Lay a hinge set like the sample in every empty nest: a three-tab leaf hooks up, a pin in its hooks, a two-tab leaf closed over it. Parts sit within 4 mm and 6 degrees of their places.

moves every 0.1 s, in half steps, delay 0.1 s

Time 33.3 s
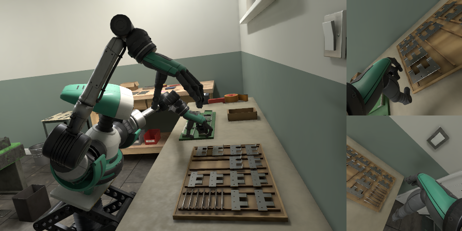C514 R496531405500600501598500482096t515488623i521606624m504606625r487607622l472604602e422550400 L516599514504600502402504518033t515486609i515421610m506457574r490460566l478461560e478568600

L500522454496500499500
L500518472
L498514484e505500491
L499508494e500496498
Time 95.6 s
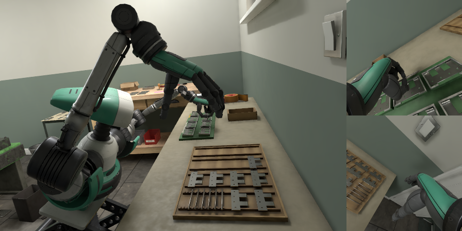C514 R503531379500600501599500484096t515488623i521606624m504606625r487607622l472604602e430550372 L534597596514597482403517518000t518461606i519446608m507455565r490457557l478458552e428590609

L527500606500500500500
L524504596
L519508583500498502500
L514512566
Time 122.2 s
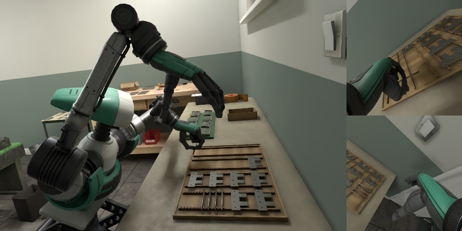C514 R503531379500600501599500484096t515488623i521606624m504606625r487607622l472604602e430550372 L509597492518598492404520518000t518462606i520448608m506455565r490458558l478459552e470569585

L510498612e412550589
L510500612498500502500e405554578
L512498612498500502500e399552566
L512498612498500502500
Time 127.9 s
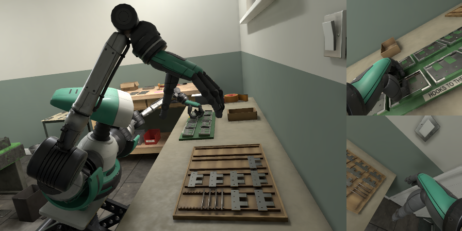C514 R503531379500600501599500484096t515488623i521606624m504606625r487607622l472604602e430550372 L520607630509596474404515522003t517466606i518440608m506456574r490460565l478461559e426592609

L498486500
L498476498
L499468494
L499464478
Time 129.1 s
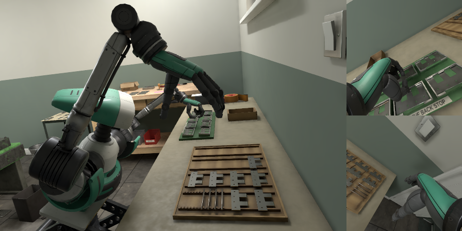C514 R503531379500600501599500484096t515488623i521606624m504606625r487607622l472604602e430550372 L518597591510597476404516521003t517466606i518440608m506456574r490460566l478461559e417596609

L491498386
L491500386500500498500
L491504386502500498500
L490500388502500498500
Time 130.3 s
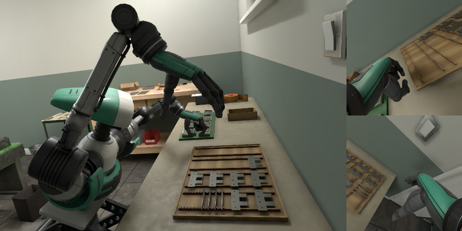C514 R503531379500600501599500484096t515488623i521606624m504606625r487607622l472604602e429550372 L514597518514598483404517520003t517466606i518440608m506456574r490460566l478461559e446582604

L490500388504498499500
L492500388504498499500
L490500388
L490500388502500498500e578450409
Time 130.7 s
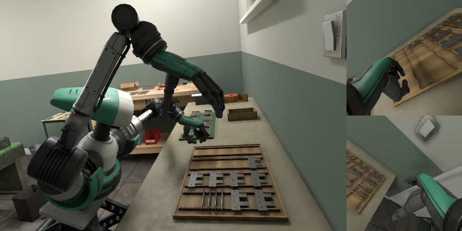C514 R503531379500600501599500484096t515488623i521606624m504606625r487607622l472604602e430550372 L513597497515598486403517520003t517466606i518440608m506456574r490460566l478461559e462574594

L490498388502498498500
L490498388504498497500
L490500388
L490500388502500498500e539468384
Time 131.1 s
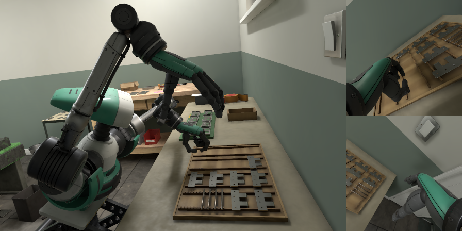C514 R503531379500600501599500484096t515488623i521606624m504606625r487607622l472604602e430550372 L511597470516598489404518519003t517466606i518440608m506456574r490460566l478461559e481563566

L490500388502498498500e528470379
L491498386504498497500e518474379
L493500386e509484380
L493498386502500498500e499488383
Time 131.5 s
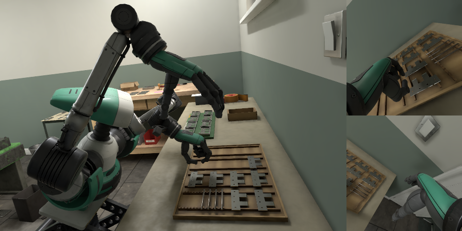C514 R503532379500600501599500484096t515488623i521606624m504606625r487607622l472604602e430550372 L510597449517598492403518518003t517466606i518440608m506456574r490460566l478461559e485558547

L490498388502500498500e491494386
L492504394502500496500e484502389
L494508406e482508407
L496514425500500498500e482512421
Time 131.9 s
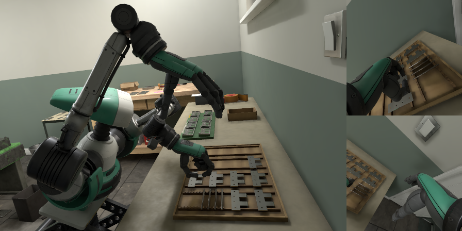C514 R503531378500600501599500484096t515488623i521606624m504606625r487607622l472604602e430550372 L508598426518598495404519518003t517466606i518440608m506456574r490460566l478461559e484557522

L495518443500500498500e484512439
L497518459500500498500
L497516473500500498500
L500508486
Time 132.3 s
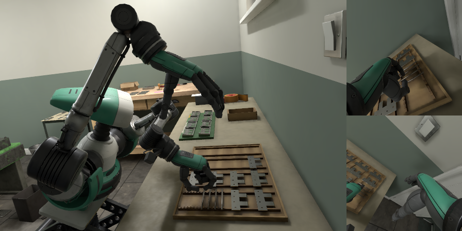C514 R503531378500600501599500484096t515488623i521606624m504606625r487607622l472604602e430550372 L508602415519598496404519518003t517466606i518440608m506456574r490460566l478461559e480559508

hold
L500500500500500500500
hold
hold
L499510504
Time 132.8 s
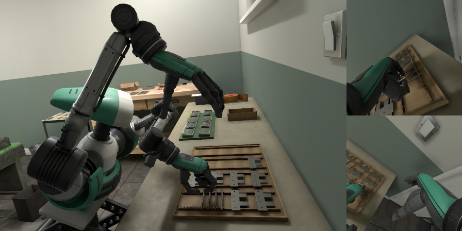C514 R503531379500600501599500484096t515488623i521606624m504606625r487607622l472604602e430550372 L508603414519598496404520518003t517466606i518440608m506456574r490460566l478461559e480560506

L499522506e510516503
L499524504e512524500
L500518502e510522499
L500510502e506514501
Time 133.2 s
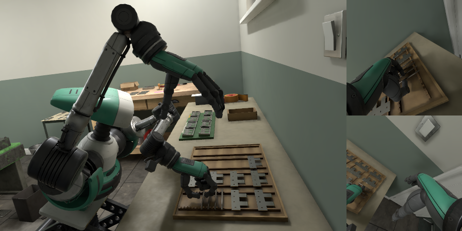C514 R503531379500600501599500484096t515488623i521606624m504606625r487607622l472604602e430550372 L508607414519598496404520518003t517466606i518440608m506456574r490460566l478461559e482564506

L500508502
hold
hold
hold
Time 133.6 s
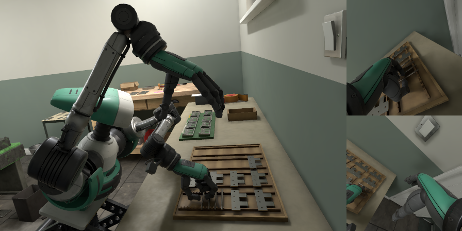C514 R503531379500600501599500484096t515488623i521606624m504606625r487607622l472604602e430550372 L508608414519598496404520518003t517466606i519440608m506456574r490460566l478461559e482565507

Lt500496500i500505500
L500500500
Li500506500
Lt500498500i501506499
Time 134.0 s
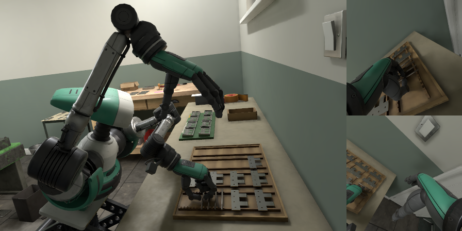C514 R503531379500600501599500484096t515488623i521606624m504606625r487607622l472604602e430550372 L508608414519598496404520518000t517463606i519444608m506456574r490460566l478461559e482565507

hold
Lt500498500i500500499
L498498500t500497500
L498492500t500500499i500503498
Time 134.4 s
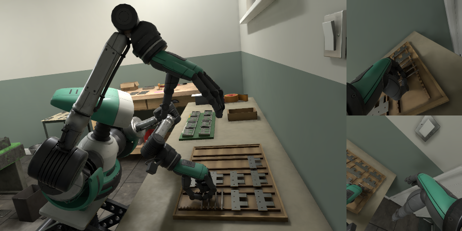C514 R503531379500600501599500484096t515488623i521606624m504606625r487607622l472604602e430550372 L508608414519598496404520518000t517461607i519445608m506456574r490460566l478461559e482565507

L498480502t500498498i501506498m500500497r500500497l501500498
L499468506
L502462516m500500497r500500497l501499497
L503464539t501496498m500500497r500500497
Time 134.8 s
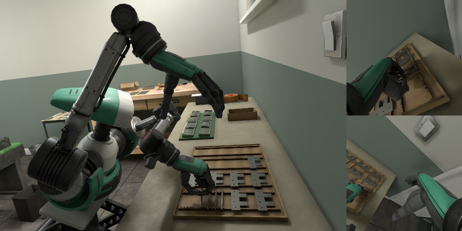C514 R503531378500600501599500484096t515488623i521606624m504606625r487607622l472604602e430550372 L508603415519598496404520518000t517462606i519447608m506456571r490460563l479461558e482563507

L502470565m500500497l500500498e516482561
L502480591m500500497r500500497l500500498e521482589
L504490605498500502500e521488606
L506498612m500500497r500499498l500499498
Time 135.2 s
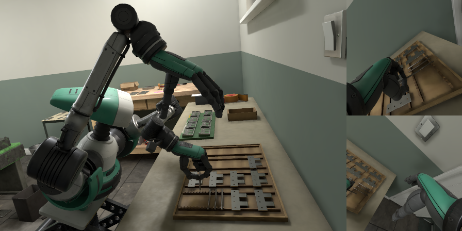C514 R503531379500600501599500484096t515488623i521606624m504606625r487607622l472604602e430550372 L508598430520598496404520518000t518462606i519447608m507456568r490460560l479460555e485560519

L506498612
L504500611500500502500
L504500609m500499499r499499498l500499499e493512616
L504500609500500502500e483514615
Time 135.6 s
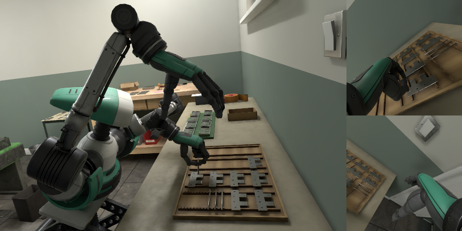C514 R503532378500600501599500484096t515488623i521606624m504606625r487607622l472604602e430550372 L509598453519598494404520518000t518462606i519447608m507456565r490459559l479459553e487561543

L506500612498500502500e473520617
L506500612e463526614
L504498609498500502500e453530615
L504500609e444536608
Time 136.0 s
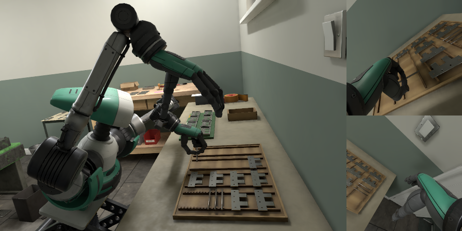C514 R503532379500600501599500484096t515488623i521606624m504606625r487607622l472604602e430550372 L510598480518598492404520518000t518462606i519447608m507455565r490458557l478458553e478567574

L506496608498502502500e430536604
L504500609498502504500e419540596
L504498609
L506498610498500502500
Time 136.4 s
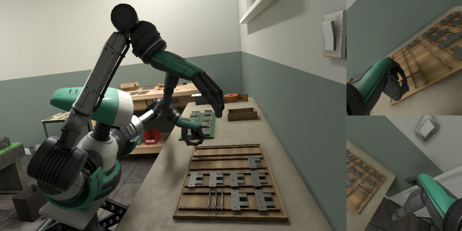C514 R503531379500600501599500484096t515488623i521606624m504606625r487607622l472604602e430550372 L511598500517598490403519518000t518462606i519447608m507455565r490458557l478458553e466573590

L506500608498500502500
L506498610498500502500
L506498610498500502500
L506498610498500502500
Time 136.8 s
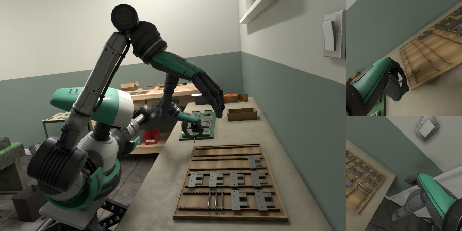C514 R503531379500600501599500484096t515488623i521606624m504606625r487607622l472604602e430550372 L511598524516598488403518518000t518462606i519447608m507455565r490458557l478458553e445583605

L506498610498500502500
L506498610498500502500e420534514
L506498610498500502500e433534505
L508498610498500502500e443530503
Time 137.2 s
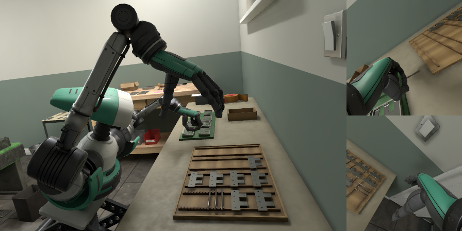C514 R503531379500600501599500484096t515488623i521606624m504606625r487607622l472604602e430550372 L512598547515598485403517518000t518462606i519447608m507455565r490458557l478458553e425590609

L508498610498500502500
L506498610
L506498610498500500500
L506498610498500502500e482512500
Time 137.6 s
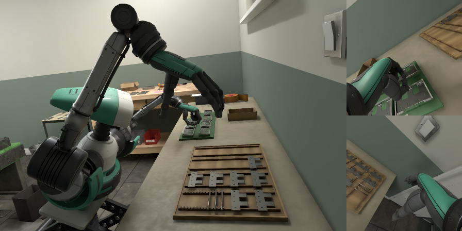C514 R503531379500600501599500484096t515488623i521606624m504606625r487607622l472604602e430550372 L513598570514598483403517518000t518462606i519447608m507455565r490458557l478458553e414595609

L504502605498500502500e492512499
L504506593
L504510579
L504512563500500500500
